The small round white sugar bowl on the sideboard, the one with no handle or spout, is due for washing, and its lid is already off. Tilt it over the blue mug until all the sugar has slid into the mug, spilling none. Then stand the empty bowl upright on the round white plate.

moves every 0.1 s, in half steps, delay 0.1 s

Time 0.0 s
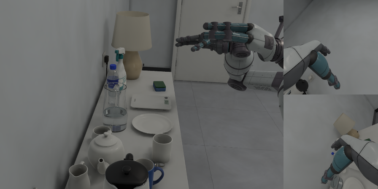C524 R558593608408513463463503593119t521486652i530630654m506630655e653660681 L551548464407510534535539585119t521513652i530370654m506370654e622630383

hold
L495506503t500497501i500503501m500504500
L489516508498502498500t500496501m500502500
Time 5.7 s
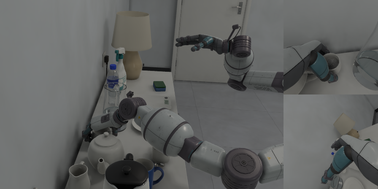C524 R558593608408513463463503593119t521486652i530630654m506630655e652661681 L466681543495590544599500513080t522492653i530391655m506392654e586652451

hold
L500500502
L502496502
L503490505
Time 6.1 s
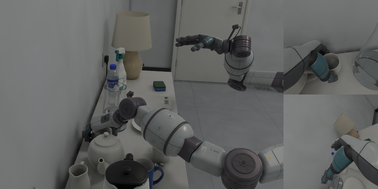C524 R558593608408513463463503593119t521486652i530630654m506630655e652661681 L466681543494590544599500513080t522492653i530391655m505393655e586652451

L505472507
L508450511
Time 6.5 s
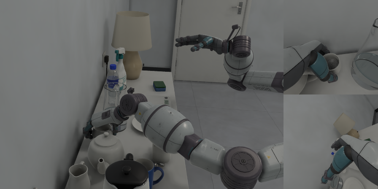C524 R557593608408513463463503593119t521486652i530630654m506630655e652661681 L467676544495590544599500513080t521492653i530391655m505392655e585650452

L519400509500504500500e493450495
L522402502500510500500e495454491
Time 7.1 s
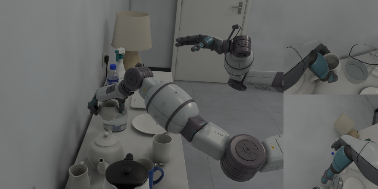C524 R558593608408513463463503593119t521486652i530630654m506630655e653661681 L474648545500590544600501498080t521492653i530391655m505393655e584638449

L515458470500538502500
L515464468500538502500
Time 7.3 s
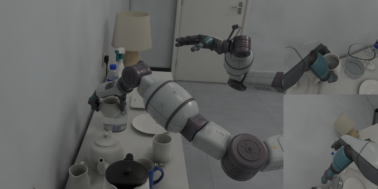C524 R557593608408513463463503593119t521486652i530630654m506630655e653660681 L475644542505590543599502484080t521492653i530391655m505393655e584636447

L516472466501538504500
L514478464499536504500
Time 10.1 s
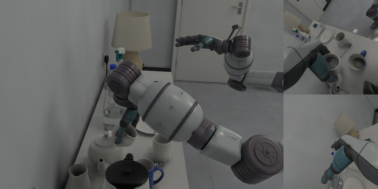C524 R558593608408513463463503593119t521486652i530630654m506630655e652661681 L492645487474596490467481408080t522493653i530392655m506393654e588629432

L512526463482520521500e522520451
L511528467485518520500
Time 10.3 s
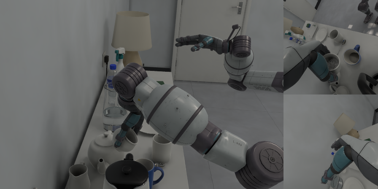C524 R558593608408513463463503593119t521486652i530630654m506630655e653661681 L493647483464592486461472413080t521493653i530392655m506393654e590631427

L508522477490512515500
L504514487493508507500
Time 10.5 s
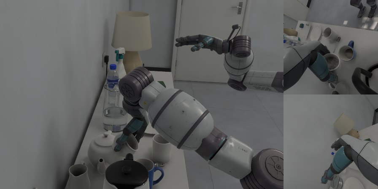C524 R558593608408513463463503593119t521486652i530630654m506630655e653661681 L494650480456588483457463417080t521493653i530392655m506393654e592633422

L503508496
hold
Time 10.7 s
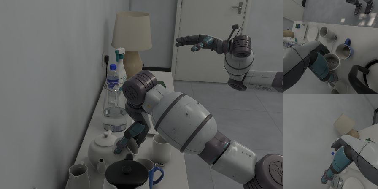C524 R558593607408513463463503593119t521486652i530630654m506630655e653661681 L494652478453586482456460420080t521493653i530392655m506393654e593634420

L502498500500500500500
hold
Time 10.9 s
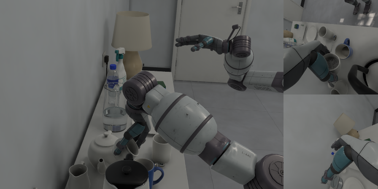C524 R557593608408513463463503593119t521486652i530630654m506630655e653661681 L494653478453586482456459420080t521493653i530392655m506393654e593634420

hold
hold
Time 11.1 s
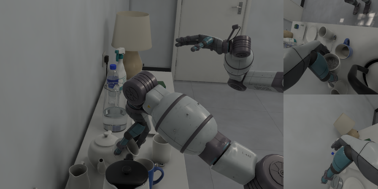C524 R558593607408513463463503593119t521486652i530630654m506630655e653661681 L495652478453586482456459420080t521493653i530392655m506393654e594634419

hold
hold
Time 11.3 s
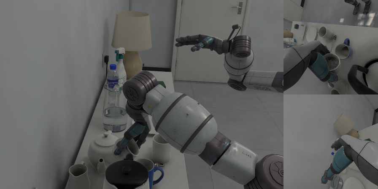C524 R558593608408513463463503593119t521486652i530630654m506630655e653661681 L495652478453586482456459420080t521493653i530392655m506393654e594634419

L500498500
hold
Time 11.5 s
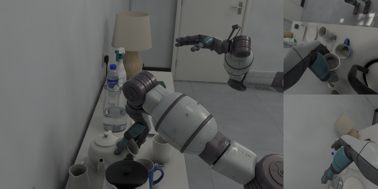C524 R557593608408513463463503593119t521486652i530630654m506630655e653661681 L495652478453586482456459420080t521493653i530392655m506393654e594634420

hold
hold
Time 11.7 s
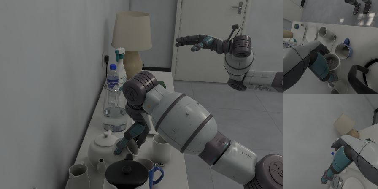C524 R558593608408513463463503593119t521486652i530630654m506630655e653661681 L495652478453586482456459420080t521493653i530392655m506393654e594634420

hold
hold
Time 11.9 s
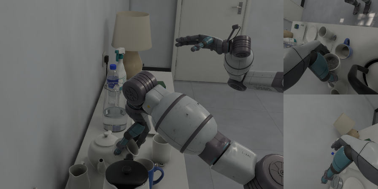C524 R558593608408513463463503593119t521486652i530630654m506630655e653661681 L494652478453586482456459420080t521493653i530392655m506393654e594634420

hold
hold
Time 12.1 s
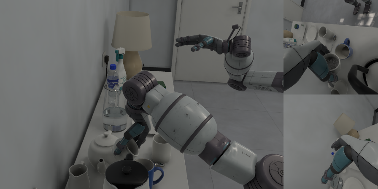C524 R558593608408513463463503593119t521486652i530630654m506630655e653661681 L495652478453586482456459420080t521493653i530392655m506393654e594634420

hold
hold
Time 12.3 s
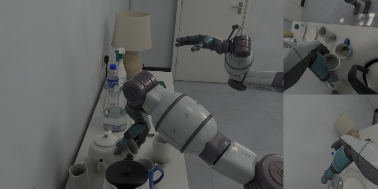C524 R558593608408513463463503593119t521486652i530630654m506630655e653661681 L495652478453586482456459420080t521493653i530392655m506393654e594634420

hold
hold
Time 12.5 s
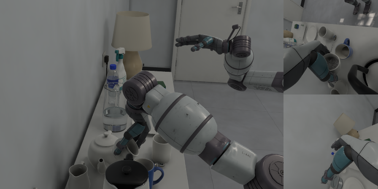C524 R558593608408513463463503593119t521486652i530630654m506630655e653661681 L495652478453586482456459420080t521493653i530392655m506393654e594634420

hold
hold
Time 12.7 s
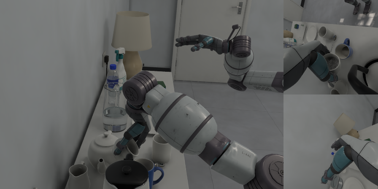C524 R558593608408513463463503593119t521486652i530630654m506630655e653661681 L495652478453586482456459420080t521493653i530392655m506393654e594634420

hold
hold
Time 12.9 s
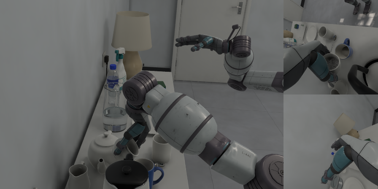C524 R558593608408513463463503593119t521486652i530630654m506630655e653661681 L495652478453586482456459420080t521493653i530392655m506393654e594634420

hold
hold
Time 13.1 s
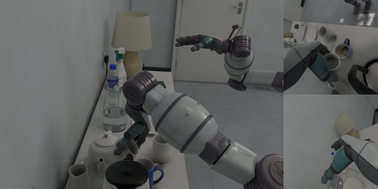C524 R558593608408513463463503593119t521486652i530630654m506630655e653661681 L495652478453586482456459420080t521493653i530392655m506393654e594634420

L502498500501500506500
L504496501500502512500
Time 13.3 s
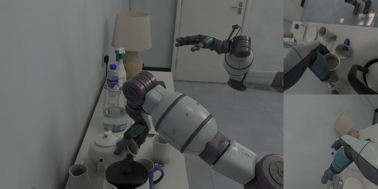C524 R558593608408513463463503593119t521486652i530630654m506630655e653661681 L495652478453586482456459420080t521493653i530392655m506393654e594634420

L508496501502504523500
L512496502503508531500
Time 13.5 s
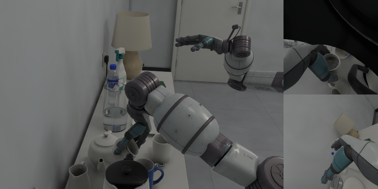C524 R557593608408513463463503593119t521486652i530630654m506630655e653661681 L495652478449584482457457420080t521493653i530392655m506393654e595636418

L514498500504508535500
L514498500506508537500
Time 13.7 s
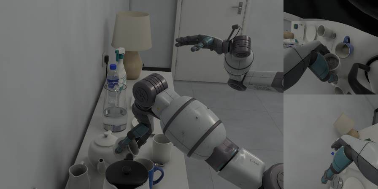C524 R558593608408513463463503593119t521486652i530630654m506630655e653661681 L495652478440578485460453421080t521493653i530392655m506393654e598639412

L514500498506508537500
L514502498506508537500e550532441
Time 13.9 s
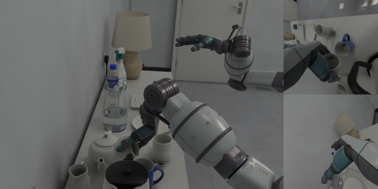C524 R558593608408513463463503593119t521486652i530630654m506630655e653661681 L496651479429569488465450421080t521493653i530392655m506393654e603643406

L516504499508508536500
L517504497508508536500
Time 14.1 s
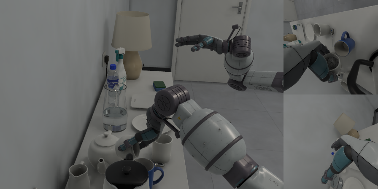C524 R558593608408513463463503593119t521486652i530630654m506630655e653661681 L497651479420559491470447421080t521493653i530392655m506393654e608646400

L517504497508506536500
L516506499508506536500
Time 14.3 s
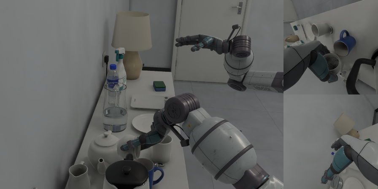C524 R558593608408513463463503593119t521486652i530630654m506630655e652661681 L499651478412548495475446420080t521493653i530392655m506393654e613650395

L514504498509506532500
L513504496508504528500
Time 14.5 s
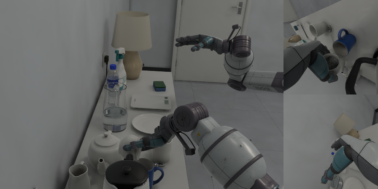C524 R558593608408513463463503593119t521486652i530630654m506630655e652661681 L500651478407536497481445419080t521493653i530392655m506393654e619654390

L512504498506504523500
L511502498505504521500
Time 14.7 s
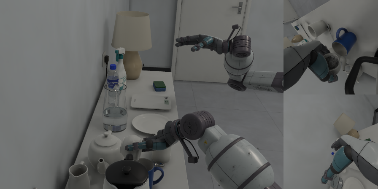C524 R558593608408513463463503593119t521486652i530630654m506630655e652661681 L501651478404527500485446417080t522493653i530392655m506393654e624657387

L511500498505502519500
L511502498505502519500
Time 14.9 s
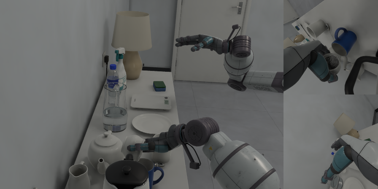C524 R558593608408513463463503593119t521486652i530630654m506630655e652661681 L502651478402519501488447416080t522493653i530392655m506393654e628659385

L511500496507502519500
L511500498507504519500
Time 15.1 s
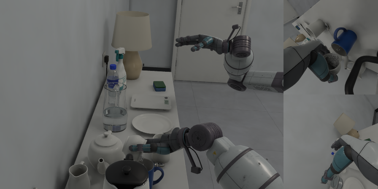C524 R558593608408513463463503593119t521486652i530630654m506630655e652661681 L503651478401512502492448415080t522493653i530392655m506393654e631661383

L512500498505504519500
L513500496505502519500
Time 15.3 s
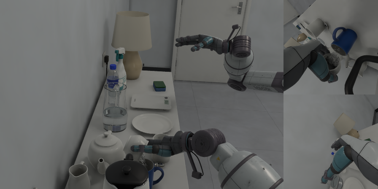C524 R558593608408513463463503593119t521486652i530630654m506630655e652661681 L505651478400505504494450414080t522493653i530392655m506393654e634663381

L511498496507502519500
L511500498507502519500
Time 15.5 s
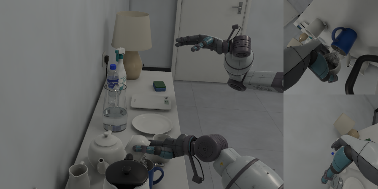C524 R558593608408513463463503593119t521486652i530630654m506630655e652661681 L506650477400498504497451413080t522493653i530392655m506393654e637665380

L511500498507502519500
L513500496507502519500
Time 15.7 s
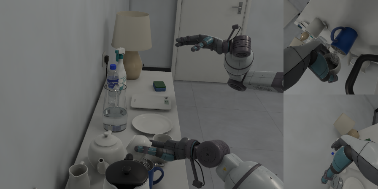C524 R558593608408513463463503593119t521486652i530630654m506630655e652661681 L507650477401491505500453412080t522493653i530392655m506393654e640667379

L513502496505502519500
L511502496505502519500
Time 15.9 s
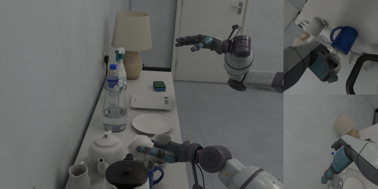C524 R558593608408513463463503593119t521486652i530630654m506630655e652661681 L508650477401484505502456410080t522493653i530392655m506393654e643670378

L511502498507502521500
L511500496508502524500
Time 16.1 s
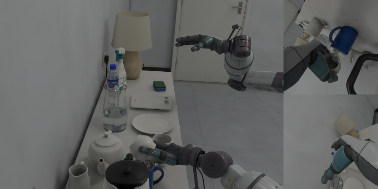C524 R558593608408513463463503593119t521486652i530630654m506630655e652661681 L509650476403477506505458410080t522493653i530392655m506393654e646673378

L513502496510502526500
L513504496510504526500
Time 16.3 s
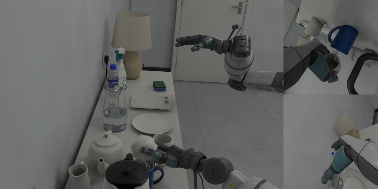C524 R558593608408513463463503593119t521486652i530630654m506630655e652661681 L511649476405469506507461408080t521493653i530392655m506393654e649677379

L513506496510504526500
L511504496508502524500
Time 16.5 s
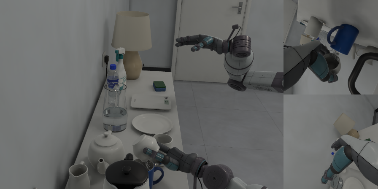C524 R558593608408513463463503593119t521486652i530630654m506630655e652661681 L512649475408460506509465407080t521493653i530392655m506393654e652683380

L509506497507500519500
L506502499504500513500
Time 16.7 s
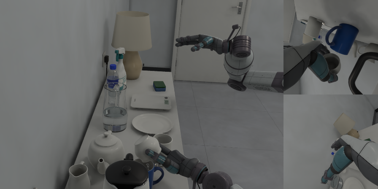C524 R558593608408513463463503593119t521486652i530630654m506630655e652661681 L514650475412452505511469405080t521493653i530392655m506393654e655688382

L504502501503500507500
hold
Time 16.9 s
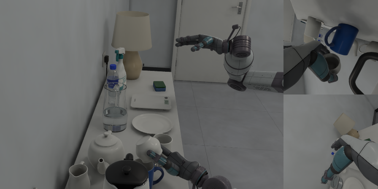C524 R558593608408513463463503593119t521486652i530630654m506630655e652661681 L515650475415448504513472405080t521493653i530392655m506393654e656691384

hold
hold
